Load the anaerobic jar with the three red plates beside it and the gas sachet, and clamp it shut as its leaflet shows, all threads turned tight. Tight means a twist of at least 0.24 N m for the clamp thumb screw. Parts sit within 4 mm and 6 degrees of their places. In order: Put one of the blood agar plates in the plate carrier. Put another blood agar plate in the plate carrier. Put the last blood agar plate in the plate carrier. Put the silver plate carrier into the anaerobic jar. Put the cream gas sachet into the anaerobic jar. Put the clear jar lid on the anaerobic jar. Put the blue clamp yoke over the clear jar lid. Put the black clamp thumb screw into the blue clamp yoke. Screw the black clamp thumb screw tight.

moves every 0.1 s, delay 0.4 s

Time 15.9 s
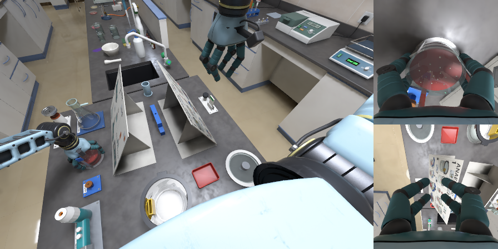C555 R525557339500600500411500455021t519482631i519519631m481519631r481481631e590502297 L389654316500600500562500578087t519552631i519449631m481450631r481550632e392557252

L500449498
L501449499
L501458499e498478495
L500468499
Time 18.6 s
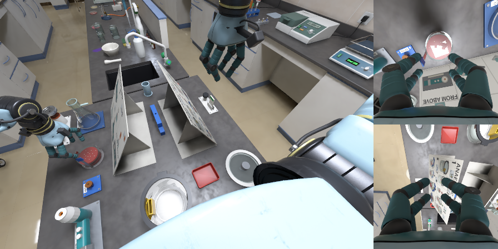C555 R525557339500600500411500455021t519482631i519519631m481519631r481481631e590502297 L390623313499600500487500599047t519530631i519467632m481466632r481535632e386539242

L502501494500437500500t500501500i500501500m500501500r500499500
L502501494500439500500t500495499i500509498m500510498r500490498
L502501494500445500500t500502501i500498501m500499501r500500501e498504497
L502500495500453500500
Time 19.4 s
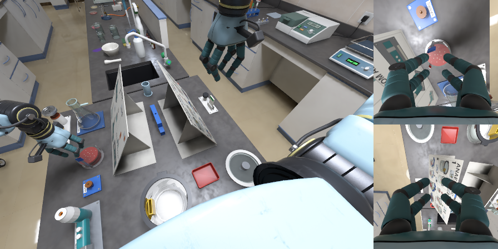C555 R525557339500600500410500455021t519482631i519519631m481519631r481481631e590502297 L392624310500600500400500493027t519523631i519479630m481478630r481522631e385539239

hold
hold
L501508499
L501516499499499499500
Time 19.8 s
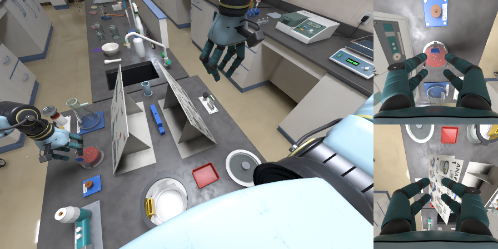C555 R525556339500600500410500455021t519482631i519519631m481519631r481481631e590502298 L392624309500600500407500464032t519524631i519476631m481476631r481524631e385540238

L501521499
L501519499
L501512499
hold
L500501499
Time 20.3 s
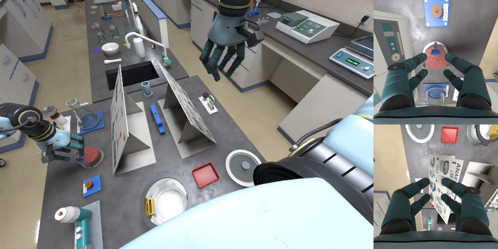C555 R525556339500600500411500455021t519482631i519519631m481519631r481481631e590502298 L392625309500600500407500463032t519524631i519476631m481476631r481524631e385541239

hold
hold
Lt500493500i500506500m500507500r500494500
Lt500487500i500512500m500513500r500488500
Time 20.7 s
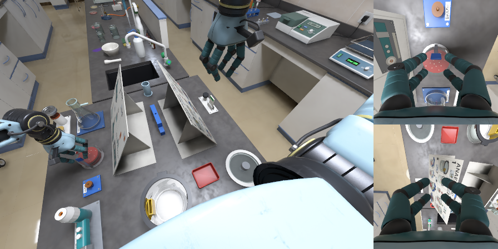C555 R525556339500600500411500455021t519482631i519519631m481519631r481481631e590502297 L392631309501600499407500463032t519524631i519476631m481476631r481524631e385543240

Li500512500r500488500
Lt500496498i500507498m500507498r500494498
Lt500489494i500519491m500516492r500484492
Lt500479488i500532480m500528482r500473483
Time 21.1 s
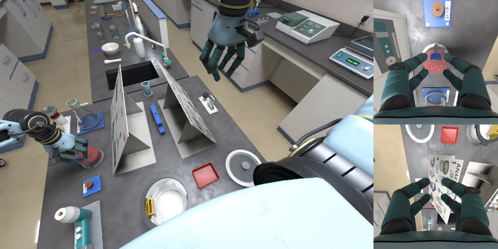C555 R525556339500600500411500455021t519482631i519519631m481519631r481481631e590502297 L392632309501600499407500462026t519521631i519478631m481479631r481522631e385543241

Lt500473485i500538474m500532477r500469478
Lm500526480r500474481
Lt500473485i500539473m500527480r500473481
hold
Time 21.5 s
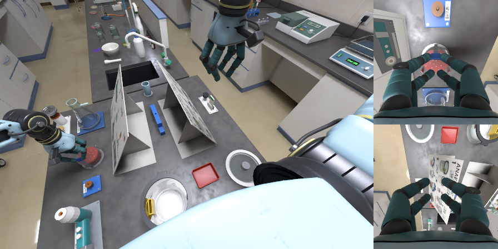C555 R525556339500600500411500455021t519482631i519519631m481519631r481481631e590502297 L392632309501600499407500463014t519515630i519484631m481494628r481507627e385543241

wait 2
L498493504
L495488511
L493484518
L492482521
L492483523
L491483523
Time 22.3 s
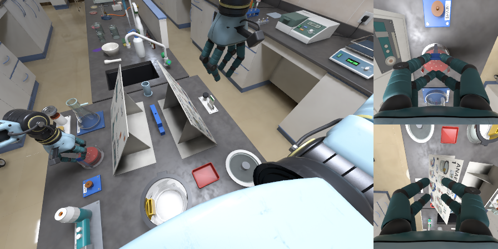C555 R525556338500600500411500455021t519482631i519519631m481519631r481481631e590502297 L392631310501600499407500462013t519514630i519485631m481496626r481505626e385543241

L493482518
L496480511501500501500
L499485504
L500491500
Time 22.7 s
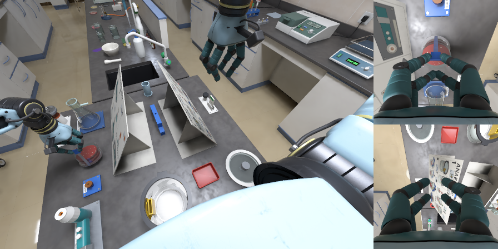C555 R525556339500600500410500455021t519482631i519519631m481519631r481481631e590502297 L389627316501600499407501463013t519514630i519485631m481496626r481505626e388543246

hold
L500498499
hold
hold
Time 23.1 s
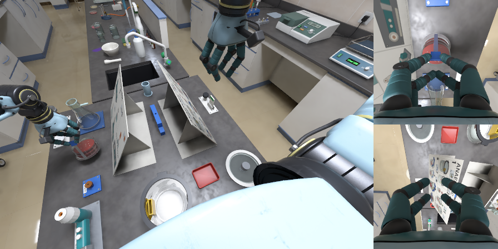C555 R525556338500600500411500455021t519482631i519519631m481519631r481481631e590502297 L387620322501600500407500463013t519514630i519485631m481496626r481505626e390542249

R503499500
R508497505501498502500
R516495512502496504500e510506497
R525494519503493506500e516509493
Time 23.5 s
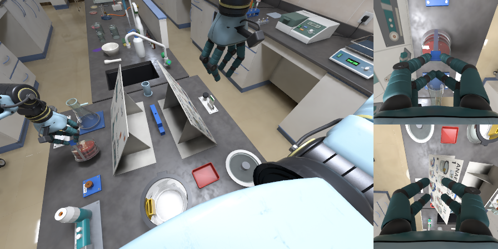C555 R525556338500600500411500455021t519482631i519519631m481519631r481481631e590502297 L387620322500600500407500463013t519514630i519485631m481496626r481505626e390542249

R535494526504490508500e520513491
R544496531505487509500e525519490
R553501534507483510500e528525490
R559509535508480511500e530532491
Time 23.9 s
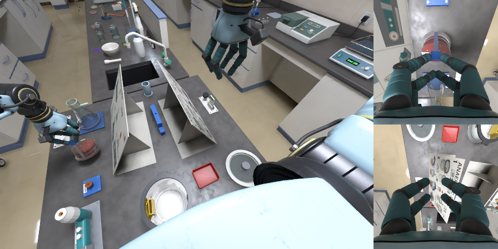C555 R527556341498600501411498454021t519482631i519519631m481519631r481481631e592503297 L387620322500600500407500463013t519514630i519485631m481496626r481505626e390542249

R561519535509476511500e529539493
R559531533510471510500e526545498
R553544530511466509500
R542557527512461508500e515555509
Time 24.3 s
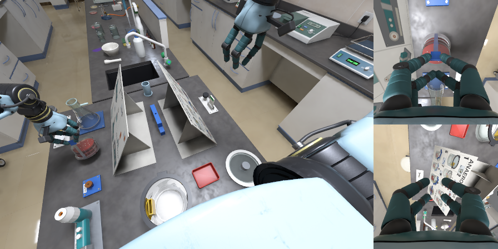C555 R540554351486599505420491441021t519482631i519519631m481519631r481481631e601510293 L387620322500600500407500463013t519514630i519485631m481496626r481505626e390542249

R526567524513456506500e507556515
R508573521515450504500e499555523
R491575519516445502500e489553529
R476572517517441501500e481549535
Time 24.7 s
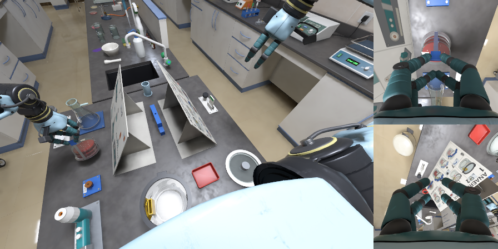C555 R560564364469595508446489417021t519482631i519519631m481519631r481481631e611526292 L387620322500600500407500463013t519514630i519485631m481496626r481505626e390542249

R465566516518439499500e473539538
R458557515519437496500e467525539
R456545515520436494500e462514540 Lt500474486i500540472
R458533515520437492500e460505538
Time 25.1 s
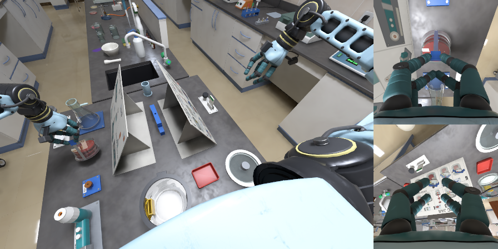C555 R566588372459591502501502400021t519482631i519519631m481519631r481481631e611545298 L387620322500600500407500463013t519514630i519485631m481496626r481505626e390542249

R464522516519440490500e460499534
R470512518518444488500e461493530
R478504519516449487500e463489526
R484498519514455487500e467486521
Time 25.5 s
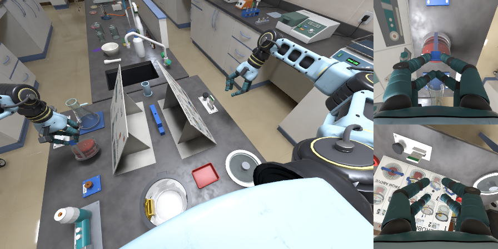C555 R553610378464593490569520431021t519482631i519519631m481519631r481481631e601556311 L387620322500600500407500463013t519514630i519485631m481496626r481505626e390542248

R490493517511463488500e473486515
R494491514509471490500e479489511
R496492510506479492500e483491508
R498494506504487495500e488493506
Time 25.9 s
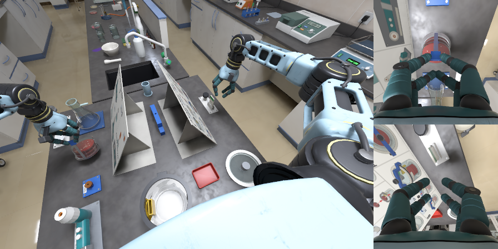C555 R542616385483598491599517496021t519482631i519519631m481519631r481481631e588554322 L387620322500600500407500463013t519514630i519485631m481496626r481505626e390542248

hold
hold
hold
hold
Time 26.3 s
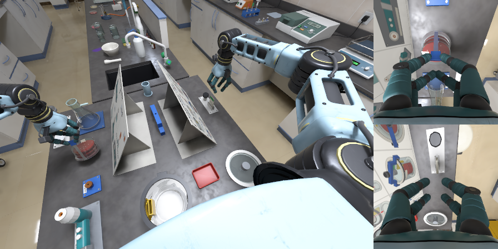C555 R540614391498600498593503536021t519482631i519519631m481519631r481481631e581550326 L387620322500600500407500463013t519514630i519485631m481496626r481505626e390542248

hold
R501509498
R501520498
R501529498
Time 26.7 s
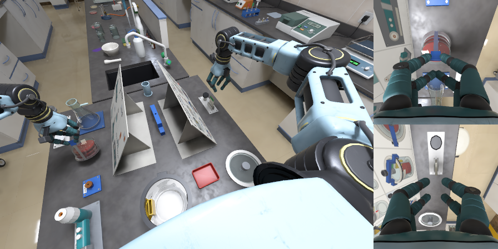C555 R540614392500600500591500541021t519482631i519519631m481519631r481481631e580549326 L387620322500600500407500463013t519514630i519485631m481496626r481505626e390542248

R501532499
R501528499
R501522498
R500513498
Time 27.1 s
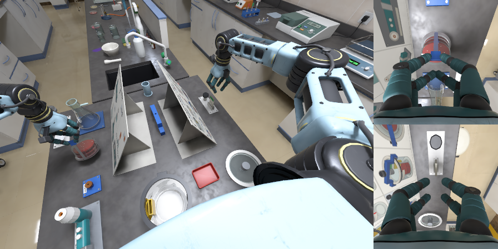C555 R540617392500600500591500541021t519482631i519519631m481519631r481481631e580550326 L387620322500600500407500463013t519514630i519485631m481496626r481505626e390542248

R500505498501500500500
hold
hold
hold
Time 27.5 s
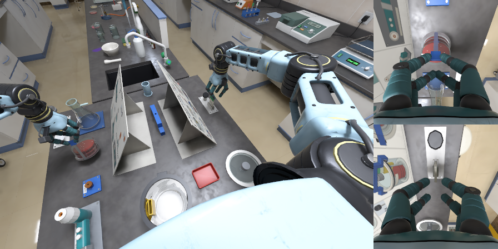C555 R540627392500600499591500541021t519482631i519519631m481519631r481481631e578554327 L387620322500600500407500463013t519514630i519485631m481496626r481505626e390542248

R500499498
R500504498
R500512497
R500518497
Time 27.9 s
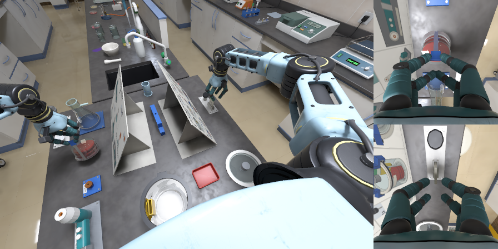C555 R540629392500600500591500541021t519482631i519519631m481519631r481481631e578555327 L387620322500600500407500463013t519514630i519485631m481496626r481505626e390542248

R501520498
R501516498
Lt500474487i500540471
hold
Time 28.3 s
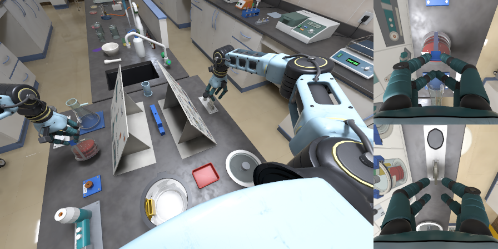C555 R540631392500600500591500541021t519482631i519519631m481519631r481481631e577555327 L387620322500600500407500463013t519514630i519485631m481496626r481505626e390542248

hold
hold
hold
Rt500504500i500495500m500495500r500505500
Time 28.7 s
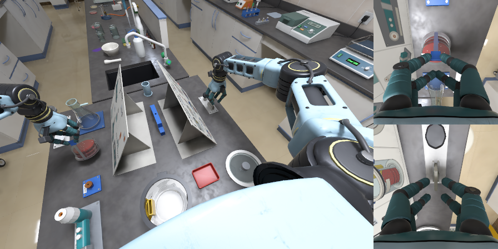C555 R540637391500600500591500540021t519482631i519519631m481519631r481481631e576558327 L387620322500600500407500463013t519514630i519485631m481496626r481505626e390542248

hold
Rt500505500i500495500m500495500r500505500
Rt500505500i500495500m500495500r500505500
Rt500505500i500495500m500495500r500505500
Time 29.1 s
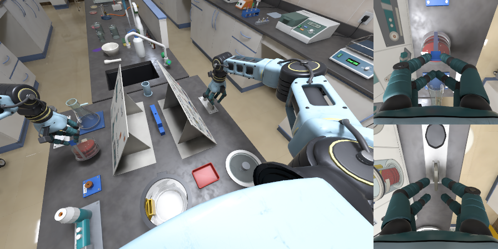C555 R540637391500600500591500541021t519482631i519519631m481519631r481481631e576558327 L387620322500600500407500463013t519514630i519485631m481496626r481505626e390542248

Rt500505500i500495500m500495500r500505500
Rt500505500i500495500m500495500r500505500
Rt500499500i500500499m500495500r500505500
Rt500499500i500500499m500495500r500505500
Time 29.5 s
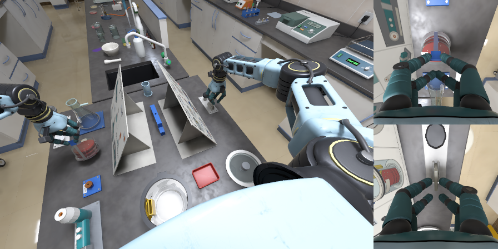C555 R540637391500600500591500541010t519487631i519513631m481513631r481487631e576558327 L387620322500600500407500463013t519514630i519485631m481496626r481505626e390542248

Rt500511495i500483492m500486493r500514493
Rt500522488i500468481m500472481r500528481
Rt500528482i500461470m500464469r500536469
Ri500462471
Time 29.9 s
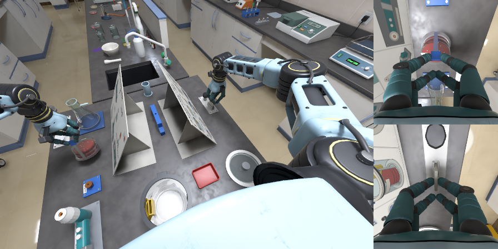C555 R540637391500600500591500541004t519491632i519511632m481507631r481492631e576558327 L387620322500600500407500463013t519514630i519485631m481496626r481505626e390542248

Rm500465471r500535471
hold
hold
hold
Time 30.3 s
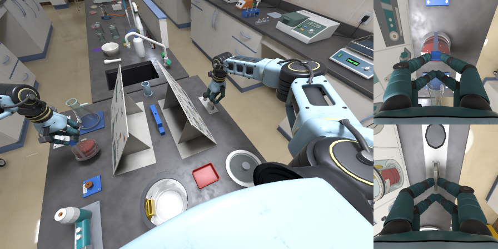C555 R540637391500600500591500541000t519492630i519508630m481505630r481495630e576558327 L387620322500600500407500463013t519514630i519485631m481496626r481505626e390542248

R500491499 L507490493
R500482498 L514480487
R501476498 L522469480
R501476497 L528462475
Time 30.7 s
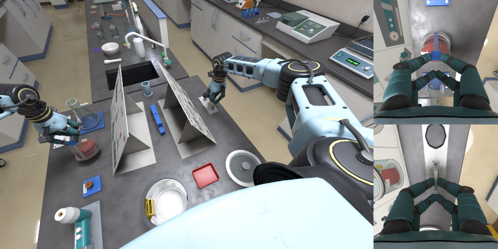C555 R540637391500600500591500541000t519493630i519508630m481505630r481495630e576558327 L387620322500600500407500463013t519514630i519485631m481496626r481505626e390542248

R501483498 L531457472e494475477
L532454471e496475478
L533454471e498476479
L533454472
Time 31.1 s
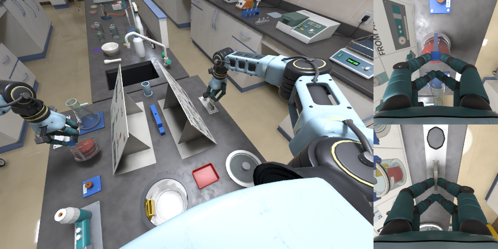C555 R540631391500600500591500541000t519493630i519508630m481505630r481495630e578556326 L392613318500600500407500463013t519514630i519485631m481496626r481505626e388538244

L533454472
L533455471
L531460472
L527467475i501540470
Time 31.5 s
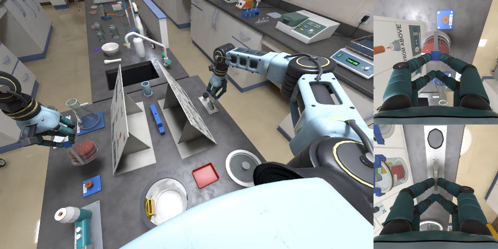C555 R540628392500600500591500541000t519493630i519508630m481505630r481495630e578554327 L403598309500600501407500463013t519514630i519485631m481496626r481505626e386529235

L521478481
L516487486
L509495491
hold
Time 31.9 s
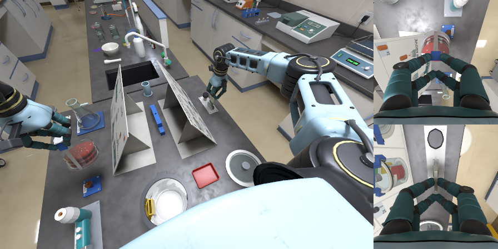C555 R540628392500600500591500541000t519493630i519508630m481505630r481495630e578554327 L414583299500600501407500462013t519514630i519485631m481496626r481505626e386523228

hold
hold
Rt500526484i500462470
hold
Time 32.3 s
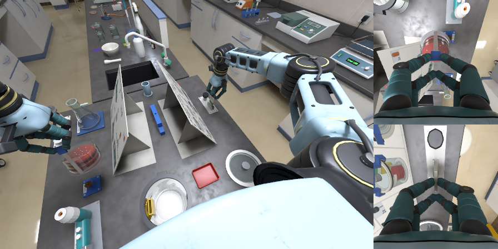C555 R540628392500600500591500541000t519493630i519508630m481505630r481495630e578555327 L419579295500600500407500463013t519515630i519485630m481496626r481505626e386521226

B496500497
B484499488
B468499476
B455500466
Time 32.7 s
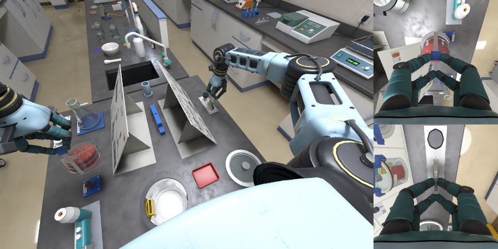C555 R540628392500600500591500541000t519493630i519508630m481505630r481495630e578555327 L419579295500600500407500463013t519515630i519485630m481496626r481505626e386521226

R506495492 B448500460
L504496494 B447499460
B454499465
B467500475
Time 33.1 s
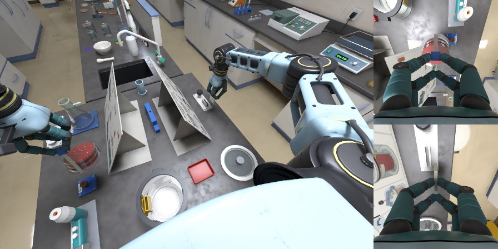C555 R541629390501600500591500540000t519493630i519508630m481505630r481495630e578554327 L420579293501600499407500463013t519515630i519485630m481496626r481505626e387521223

B483500487
hold
hold
hold
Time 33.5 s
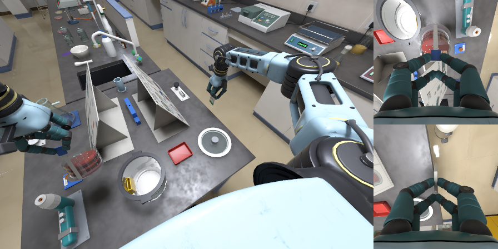C554 R539627393499600501591500541000t519493630i519508630m481505630r481495630e574555332 L419578296500600500407500463012t519514630i519486630m481496626r481505626e382521229

Li501539471
hold
Li501539471
hold
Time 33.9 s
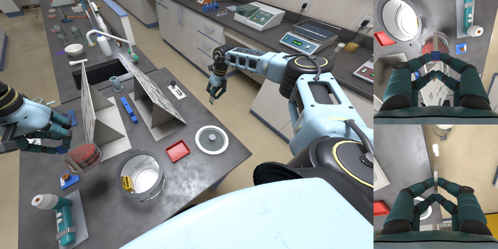C555 R540628392500600500591500541000t519493630i519508630m481505630r481495630e578555326 L419579295501600500407500463012t519514630i519486630m481496626r481505626e387521226

Li501539471
Li501539471
Li501539471
Li501539471
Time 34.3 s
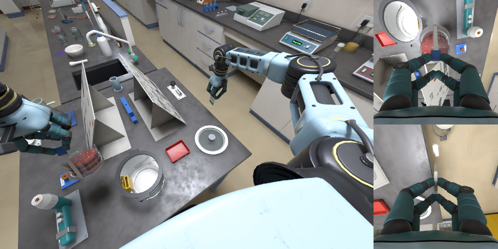C555 R540628392500600500591500541000t519493630i519508630m481505630r481495630e578554328 L419579295500600500407500463013t519515631i519486630m481496626r481505626e385521226

Li501539471
R500498495 L503499497500503500500i501539471
R496498487 L509501497500512500500i501539472
R493497476 L517502496500524500500i501539472
